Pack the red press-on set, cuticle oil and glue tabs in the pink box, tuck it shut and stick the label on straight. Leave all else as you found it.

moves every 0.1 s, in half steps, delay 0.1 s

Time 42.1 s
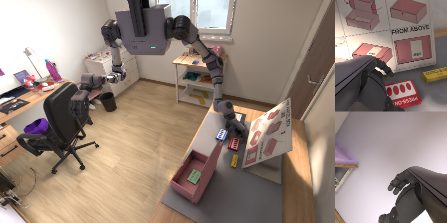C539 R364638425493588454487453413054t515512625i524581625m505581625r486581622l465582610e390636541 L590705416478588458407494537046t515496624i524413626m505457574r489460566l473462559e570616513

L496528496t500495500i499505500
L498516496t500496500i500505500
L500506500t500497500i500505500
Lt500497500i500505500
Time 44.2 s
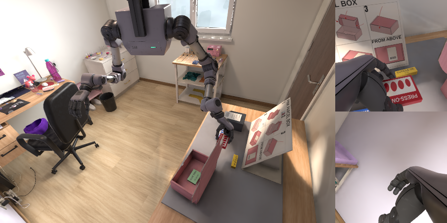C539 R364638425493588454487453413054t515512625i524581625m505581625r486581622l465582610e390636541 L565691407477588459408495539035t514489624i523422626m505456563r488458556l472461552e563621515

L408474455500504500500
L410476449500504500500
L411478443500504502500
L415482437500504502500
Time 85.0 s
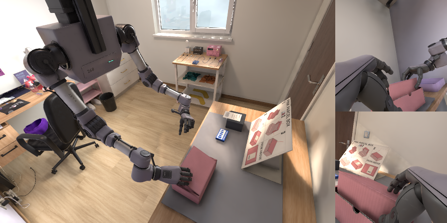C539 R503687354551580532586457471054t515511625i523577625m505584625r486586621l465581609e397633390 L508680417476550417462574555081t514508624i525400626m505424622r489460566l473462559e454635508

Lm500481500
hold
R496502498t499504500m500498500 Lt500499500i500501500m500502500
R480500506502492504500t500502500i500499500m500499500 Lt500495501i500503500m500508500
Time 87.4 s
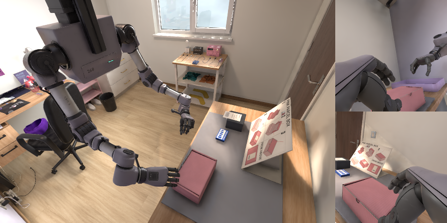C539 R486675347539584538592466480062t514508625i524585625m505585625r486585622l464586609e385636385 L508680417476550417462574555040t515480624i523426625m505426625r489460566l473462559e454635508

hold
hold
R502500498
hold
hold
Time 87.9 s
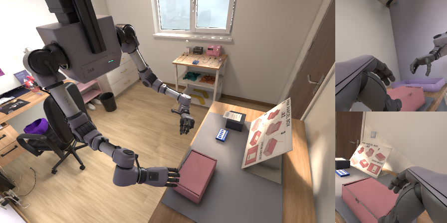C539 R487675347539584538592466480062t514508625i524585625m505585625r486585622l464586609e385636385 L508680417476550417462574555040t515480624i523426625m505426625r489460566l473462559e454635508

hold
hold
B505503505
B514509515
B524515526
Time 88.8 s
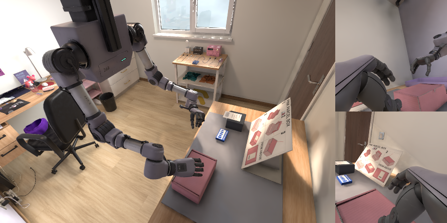C539 R519675359534584542594466492062t514508625i524585625m505585625r486585622l464586609e409636384 L531680431487550414455574550040t515480624i523426625m505426625r489460566l473462559e465635514

B554536560
B553536559
B551535557
B547532553
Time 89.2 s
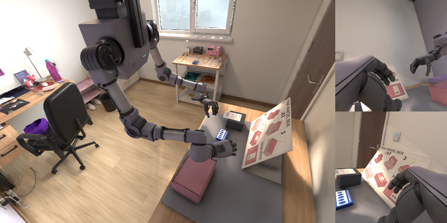C539 R562675384526584548594466509062t514508625i524585625m505585625r486585622l464586609e449636388 L561680457503550413447574541040t515480624i523426625m505426625r489460566l473462559e481635526

B541527546
B534522538
B524516527
B515510517
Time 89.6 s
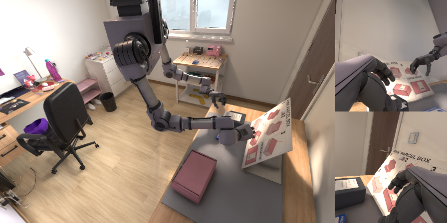C539 R591674407519584551592466521062t514508625i524585625m505585625r486585622l464586609e480636397 L580680479514550415442574534040t515480624i523426625m505426625r489460566l473462559e492635537

hold
hold
hold
hold
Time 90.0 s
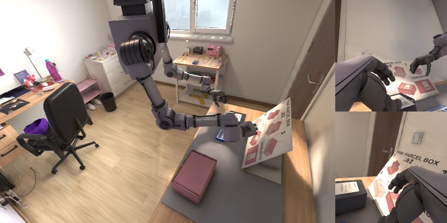C539 R594675410518584551591466523062t514508625i524585625m505585625r486585622l464586609e486636399 L581680482516550415442574533040t515480624i523426625m505426625r489460566l473462559e493635540

hold
hold
L502522488i500501500
L506542476t500496500i500504500m500504500
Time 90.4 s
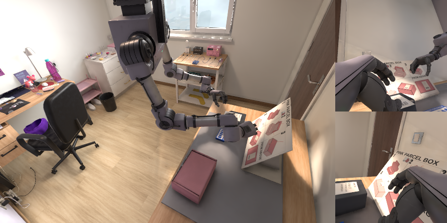C539 R594675410519584551591466523062t514508625i524585625m505585625r486585622l464586609e486636399 L582681482516550415442574533040t515480624i523426625m505426625r489460566l473462559e493635540

L508548470i500505500
L510550472t500496500i500505500m500504500
L518536470t500497500i500505500m500504500
L526522466t500497500i500505500m500504500
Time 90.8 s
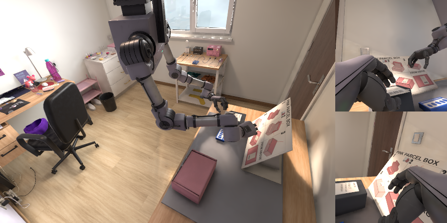C539 R594675410519584551591466523062t514508625i524585625m505585625r486585622l464586609e486636399 L584691476516550415442574532031t515476624i522431625m505430625r489460566l473462559e502635533

L526510474t500497500i500505500m500504500
L518502484t500497500i500505500m500504500
L508500492t500497500i500505500m500504500
Lt500497500i499505500m500504500
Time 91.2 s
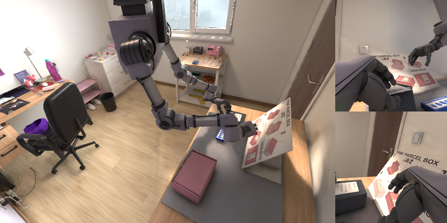C539 R594675410519584551591466523062t514508625i524585625m505585625r486585622l464586609e486636399 L588693471516550415442574533022t515473624i522437625m505435625r489460566l473462559e512633527

Lt500496500i499505500m500505500
L500500502t500496500i499506500m500505500
L502496502t500496500i499506500m500505500
L502492500t500496500i499506499m500505500
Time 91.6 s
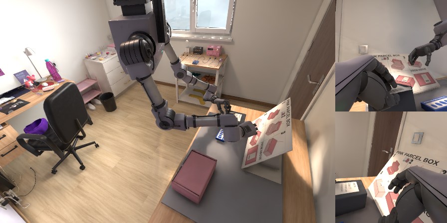C539 R594675410519584551591466523062t514508625i524585625m505585625r486585622l464586609e486636399 L588693471516550415442574533012t515469624i521444626m505441625r489460566l473462559e512633527

Lt500496500i500505499m500505500
L500498500t500496500i500503500m500505500
Lt499500500i500499500m500501499
Lt500495498i500501499m500503498r500500499l500500499
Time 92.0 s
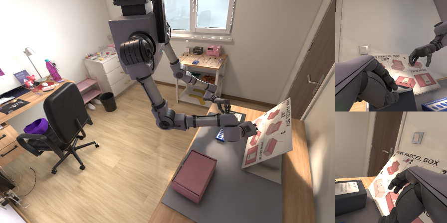C539 R594675410519584551591466523062t514508625i524585625m505585625r486585622l464586609e486636399 L589692471516550415442574533004t515466624i521449625m505445626r489460566l473462559e510633527

Rt501498500i500503500m500503500r500503500l500502500 L500498498t501490497i500504498m500505497r500500497l500500497
R494498504498492498500t501494500i501506500m500506500r499506500l499505499 L506482496t502487496i500506498m500507497
R486498508496484494500t500491500i501509500m500509500r499509500l498508498 L510466496t501490497m500507497r500500497
R480496510496476492500t500489500i501511500m500511500r499510500l498509497 L512448494t501491497i499507498r500500497l500500498
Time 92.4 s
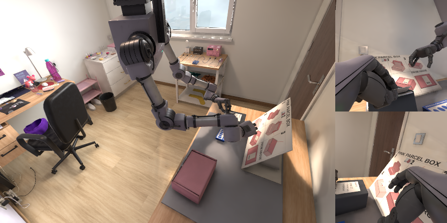C539 R593674411518584551590465527069t515505625i524589625m505589625r485590622l463589609e486636399 L589689470516550415442574533000t515461623i521450625m505448624r489460563l473462557e509634527

R476496514496472490500t500489499i501511500m500511500r499511500l498508497 L510434494t500493498m500503499l500500498
R476494516494468488500t500489498m500511500r499511500l498507496 L510424494t500494498i500505498m500501500r500500497l500500498
R474494516494466488500t500492498i501506499m500508500l499506497 L510420496r500499497l500499498
R476494514494466490500t500495499i500504499m500505500r500505500 L510436496t501494498l500499498
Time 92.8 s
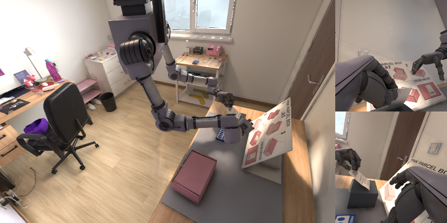C539 R588673414513585550579460547096t515491624i526602625m505603625r484603622l461598605e486635396 L592675469515550415442574533000t515461623i521451625m505448624r489460560l473462554e501636529

R474494514494466490500 L508452496r500499497l500499498
R474494516494466488500 L502476498
R474494516494468488500 L500494498498498500500
R474494516494466488500 Li500506498m500502499r500499499l500499499
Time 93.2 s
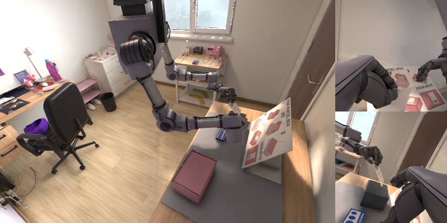C539 R582672417509587549560456567096t515488623i526605624m505606625r484607622l460602603e487635395 L593666468516550415441574533000t515461623i521450625m505448624r488458557l473461552e497636530

R474494518494466490500 L500500500
R474494518494466490500
R474494516494468490500
R476494514494470490500
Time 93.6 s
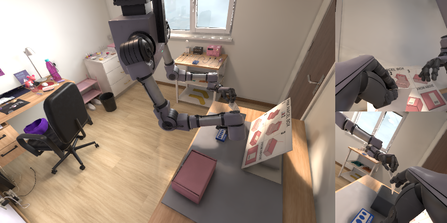C539 R576671421504589546538456582096t515488623i526605624m505606625r484607622l460602603e489634396 L593666468516550415441574532000t515462623i521451625m505448624r488457556l472460551e497636530

R476494514494470490500
R482496512496476492500
R488498508496482496500
R494498504
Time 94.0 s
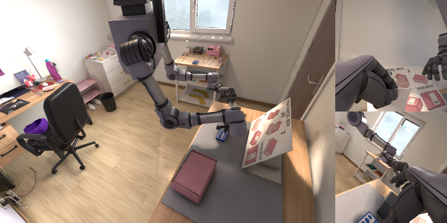C539 R571670423502590543518457589096t515488623i526605624m505606625r484607622l460602603e491634399 L593666468516550415441574532000t515462623i521451625m505448624r488457556l472460551e497636530

R498498502500498500500
hold
hold
B499499499
B498494496
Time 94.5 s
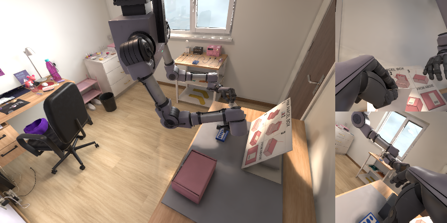C539 R570670424501591542515458589096t515488623i526605624m505606625r484607622l460602603e492634399 L593666468516550415441574532000t515462623i521451625m505448624r488457556l472460551e497636530

B495485491
B492474484
B488463477
B485455471
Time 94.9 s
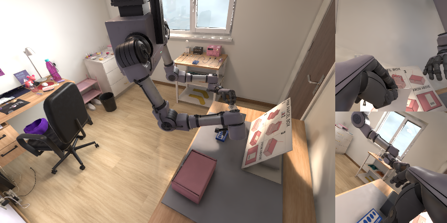C539 R567670415502590543518458589096t515488623i526605624m505606625r484607622l460602603e487634393 L590666459514550414442574534000t515462623i521451625m505448624r488457556l472460551e496636524

B482448467
Lt500494498i499506497m500501500 B481443464
B479439461
B478436459
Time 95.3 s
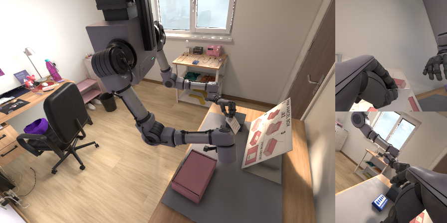C539 R550670385506590542526458587096t515488623i526605624m505606625r484607622l460602603e469634371 L578666427506550413446574539000t515462623i521451625m505448624r488457556l472460551e491636500

B479438461
B480440462
B481445465
B483451469
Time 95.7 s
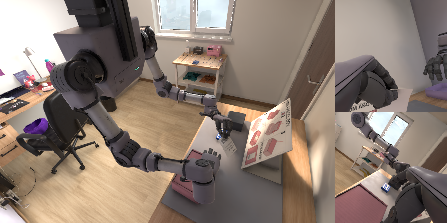C539 R526670350511591541536458583096t515488623i526605624m505606625r484607622l460602603e444634345 L558666388495549413451574545000t515462623i521451624m505448625r488457556l472460551e481636471

B486459473
B490469480
B494479487
B497490494
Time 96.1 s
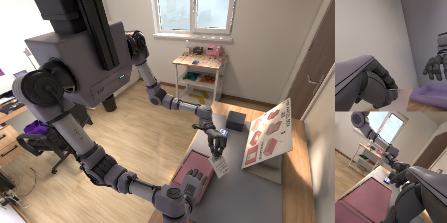C539 R507670328515590540543458580096t515488623i526605624m505606625r484607622l460602603e425634330 L542666363488549414454574549000t515462623i521451624m505448625r488457556l472460551e472637453

hold
hold
hold
hold
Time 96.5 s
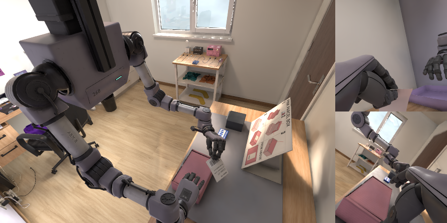C539 R505670326515590540544458579096t515488623i526605624m505606625r484607622l460602603e422634328 L541666360487550414455574550000t515462623i521451624m505448625r488457556l472460551e471636450

hold
hold
L480498500498492502500
L456496498496482504500
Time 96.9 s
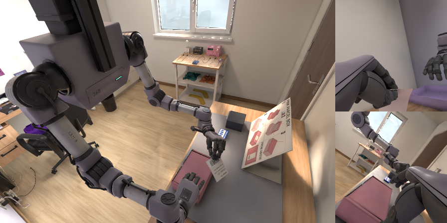C539 R505670326515591540544458579096t515488623i526605624m505606625r484607622l460602603e422634328 L541666360487550414455574550000t515462623i521451624m505448625r488457556l472460551e471636450

L432498499494474508500
L422494497492468508500
L418492497492466508500
L424494497492466508500
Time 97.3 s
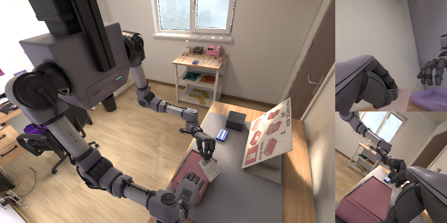C539 R505670326515590540544458579096t515488623i526605624m505606625r484607622l460602603e422634328 L528665360501546411444574538000t515462623i521451624m505448625r488457556l472460551e450639452

L442494497492472506500
L462496496494482504500
L482496498498492502500
hold
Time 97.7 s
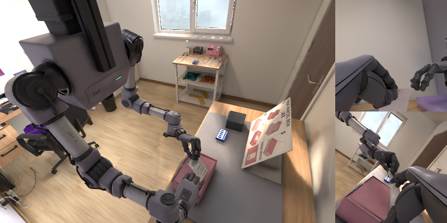C539 R505670325515591540544458579096t515488623i526605624m505606625r484607622l460602603e422634328 L516663359517542411434572521000t515462623i521451624m505448625r488457556l472460551e429636449

L500500500
hold
hold
hold
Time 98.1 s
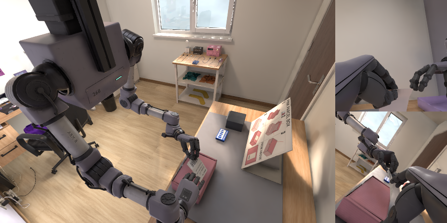C539 R505670325515591540544458579096t515488623i526605624m505606625r484607622l460602603e422634328 L515663359518542411434572521000t515462623i521451624m505448625r488457556l472460551e427636449

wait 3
R498508508 L502526502502494500500
R498520516500502500500 L500550504504490502500
R500528516 L494554508504492504500
R504532510 L486548510504496504500
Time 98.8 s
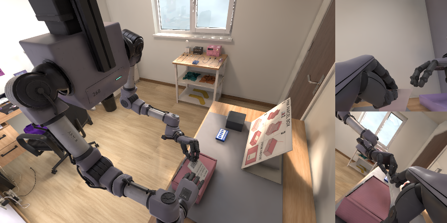C539 R505672327515590540544458579096t515488623i526605624m505606625r484607622l460602603e422634330 L516669360521543412432571519000t515462623i521451624m505448625r488457556l472460551e428636449

R508538512 L480544512506500506500
R510546518 L476546516506500508500
R516552526 L480546514506500510500
R522554532 L486544508506500510500
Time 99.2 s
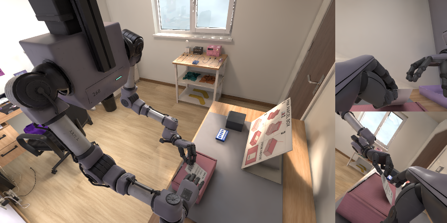C539 R506680330515590540545458579096t515488623i526605624m505606625r484607622l460602603e424634332 L512679362520547414429568521000t515462623i521451624m505448625r488457556l472460551e428636451

R526552534 L494538504506500508500
R522550530 L498528502504500508500
R514546520498500498500 L500518502
R506544510 L502508500502500502500
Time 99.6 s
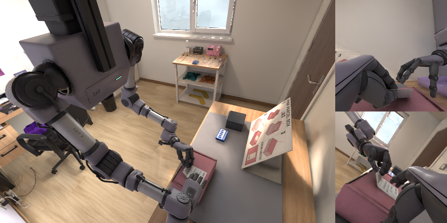C539 R511692337515590540545458579096t515488623i526605624m505606625r484607622l460602603e431632335 L510687364517552416425562523000t515462623i521451624m505448625r488457556l472460551e429636451

R502542504 L500504500
R502536500
R500526498 Lt501492498i499507497m500503499
Rm500494502r500497500 Lt502491497i499508497m500504498
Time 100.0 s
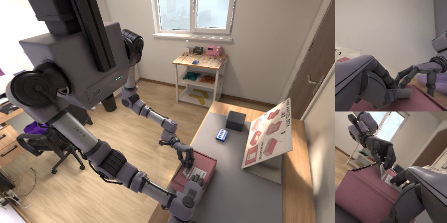C539 R512699338517590541543456579096t515488623i526607624m505612624r484609621l460602603e435629333 L510688364517553417424561523000t514462623i521451624m505448625r488457556l472460551e429636451

Rm500491502 Lt502490497
Ri500496502m500490503r501494501
Ri499495502m500488503 Lt501493498i500506498m500503499
R498518502i499494502m500487503r501494502 Lt500497499i500502499m500501499
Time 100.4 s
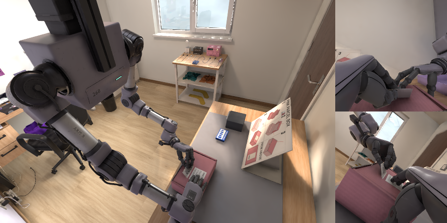C539 R512700338518589542542454578096t515488623i526609623m505613623r484609620l460602603e436629332 L510688364517553417424561523000t515462623i521452625m505448625r488457556l472460551e429636451

R498522502m500486503r501494502 L500500500t500501500i500499500m500499500
Ri499494502m500485504r501493503 L500498500
R498522502i499493502m500484504 L500496500t500501500i500499500m500499500
Rm500483504r501492503 L500496500t500501500i500499500m500498500
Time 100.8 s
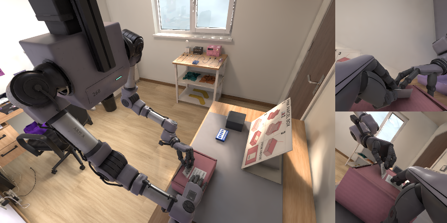C539 R512700338519588543541453578096t515488623i526608623m505612624r484609621l460602603e436629331 L510688364517553417424561524000t514463623i521450625m505447625r488457556l472460551e429636451

Ri499492503m500482504 Lt501504500i500497500m500496500
Rm500481504r501492502 L498496502t501508500i501491500m500492500r500501503l500501502
Rm500481504r501492502 L496496504t501510500i501489500m500493500r500502506l500501504
Ri499492502m500480504 L492494506t502509501i501491501r500503507l500501505
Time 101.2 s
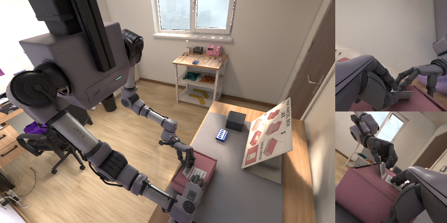C539 R513700339519588544541452578096t515488623i526607624m505611624r484607621l460602603e436628331 L510688364517553417424561523010t513469624i521445625m505441625r488458557l472461552e429636451

Rm500479503r501492502 L488494508t504506501m500498501r500501506l500501505
L484492510r500500504l500501504
Rm500478503 L480492514t507501500i500499500m500499500r500500503
Ri499493502m500478503 L476492516
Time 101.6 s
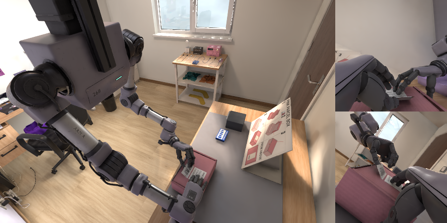C539 R513700339519588544540452578096t515488623i526606624m505610624r484606622l460602603e436629331 L509687364517553417425562523022t510475624i522438626m505438626r489460565l473462558e427636451

Ri499492502m500477503 L472492522500502502500t509500500r500500501
Ri499491503m500477503 L464490528t510500500
Ri499490503m500477503 L466490532t503498500
Ri499489503m500477503r501495502 L484494514t497496500
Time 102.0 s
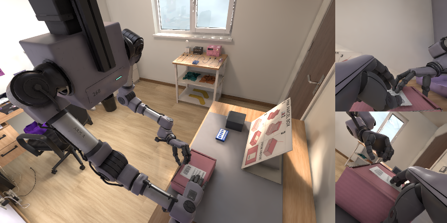C539 R513699339520588544541452578096t515488623i526605624m505609625r484605622l460602603e437628331 L503685368517553417424561524022t519475624i522438625m505438625r489460566l473462559e423634454

Ri499488503m500476503 Lt496495500
Ri499488503m500476503 L498500500
Ri499487503r500495501 Lt499497500
Rm500475502
Rr500496501
